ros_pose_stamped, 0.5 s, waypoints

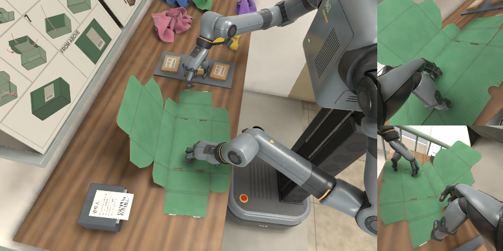R 455 -107 105, -13 16 -98, 68 73 2, 33, tips 17 12 110, 27 81 112, 6 44 75, -13 41 67. L 395 179 18, -2 -7 -100, -95 31 0, 71, tips 16 -4 124, 28 -90 125, 6 -93 123, -17 -91 121. Base. Camera 424 582 808, 5 -56 -83, -99 -11 2
right_pose: {position: {x: 0.4546, y: -0.1073, z: 0.1052}, orientation: {x: -0.361, y: -0.927, z: -0.048, w: 0.091}}
right_gripper: {position: 0.0333}
right_thumb: {thumb_x: 0.0168, thumb_y: 0.0124, thumb_z: 0.1099}
right_index: {index_x: 0.0270, index_y: 0.0808, index_z: 0.1116}
right_middle: {middle_x: 0.0056, middle_y: 0.0437, middle_z: 0.0748}
right_ring: {ring_x: -0.0131, ring_y: 0.0405, ring_z: 0.0666}
left_pose: {position: {x: 0.3948, y: 0.1792, z: 0.0185}, orientation: {x: 0.588, y: -0.808, z: 0.022, w: 0.029}}
left_gripper: {position: 0.0708}
left_thumb: {thumb_x: 0.0163, thumb_y: -0.0041, thumb_z: 0.1236}
left_index: {index_x: 0.0275, index_y: -0.0901, index_z: 0.1249}
left_middle: {middle_x: 0.0056, middle_y: -0.0926, middle_z: 0.1230}
left_ring: {ring_x: -0.0166, ring_y: -0.0914, ring_z: 0.1210}
base: {forward: 0.0000, left: 0.0000, turn_left: 0.000}

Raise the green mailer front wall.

right_pose: {position: {x: 0.3909, y: -0.0160, z: 0.0850}, orientation: {x: -0.497, y: -0.862, z: -0.102, w: -0.002}}
right_gripper: {position: 0.0337}
right_thumb: {thumb_x: 0.0168, thumb_y: 0.0123, thumb_z: 0.1099}
right_index: {index_x: 0.0270, index_y: 0.0799, index_z: 0.1117}
right_middle: {middle_x: 0.0056, middle_y: 0.0437, middle_z: 0.0751}
right_ring: {ring_x: -0.0131, ring_y: 0.0403, ring_z: 0.0655}
left_pose: {position: {x: 0.4075, y: 0.1807, z: 0.0421}, orientation: {x: 0.509, y: -0.860, z: 0.008, w: 0.042}}
left_gripper: {position: 0.0341}
left_thumb: {thumb_x: 0.0181, thumb_y: -0.0221, thumb_z: 0.1217}
left_index: {index_x: 0.0266, index_y: -0.0777, index_z: 0.1240}
left_middle: {middle_x: 0.0056, middle_y: -0.0834, middle_z: 0.1240}
left_ring: {ring_x: -0.0166, ring_y: -0.0864, ring_z: 0.1210}
